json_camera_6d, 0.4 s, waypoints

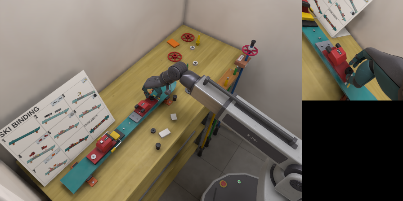R 4 -22 1199, 0 61 79, -94 -27 20, 30, tips 15 25 122, 24 70 123, 6 71 122, -9 31 78, -18 32 70. Base. Camera 1019, 0 -61 -79
{"arm": {"position": [0.004, -0.022, 1.199], "rotation": [-0.337, 0.744, -0.576, -0.942, -0.268, 0.204], "gripper": 0.030, "thumb": [0.015, 0.025, 0.122], "index": [0.024, 0.070, 0.123], "middle": [0.006, 0.071, 0.122], "ring": [-0.009, 0.031, 0.078], "little": [-0.018, 0.032, 0.070]}, "base": [0.000, 0.000, 0.000]}

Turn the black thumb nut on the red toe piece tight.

{"arm": {"position": [0.004, -0.018, 1.206], "rotation": [-0.181, 0.773, -0.608, -0.984, -0.144, 0.109], "gripper": 0.021, "thumb": [0.015, 0.026, 0.122], "index": [0.024, 0.060, 0.122], "middle": [0.006, 0.064, 0.123], "ring": [-0.009, 0.031, 0.078], "little": [-0.018, 0.032, 0.071]}, "base": [0.000, 0.000, 0.000]}
